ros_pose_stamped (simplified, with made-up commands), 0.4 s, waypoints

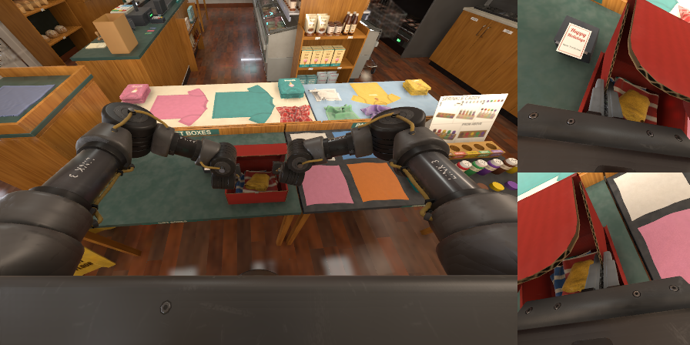R 601 -112 1016, 72 -2 -69, -7 -100 -5, 2. L 584 136 1014, 71 11 -69, 20 -98 5, 2. Base. Head 0 54. Camera 123 0 1628, 58 0 -81, 0 -100 0
right_pose: {position: {x: 0.6014, y: -0.1121, z: 1.0162}, orientation: {x: -0.919, y: 0.045, z: -0.392, w: 0.010}}
right_gripper: {position: 0.0023}
left_pose: {position: {x: 0.5837, y: 0.1358, z: 1.0141}, orientation: {x: -0.914, y: -0.104, z: -0.391, w: 0.015}}
left_gripper: {position: 0.0023}
base: {forward: 0.0000, left: 0.0000, turn_left: 0.000}
head: {pan: -0.001, tilt: 0.950}

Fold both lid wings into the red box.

right_pose: {position: {x: 0.5914, y: -0.1127, z: 1.0030}, orientation: {x: -0.901, y: 0.040, z: -0.431, w: 0.014}}
right_gripper: {position: 0.0005}
left_pose: {position: {x: 0.5743, y: 0.1335, z: 1.0017}, orientation: {x: -0.897, y: -0.097, z: -0.431, w: 0.013}}
left_gripper: {position: 0.0000}
head: {pan: -0.002, tilt: 0.949}
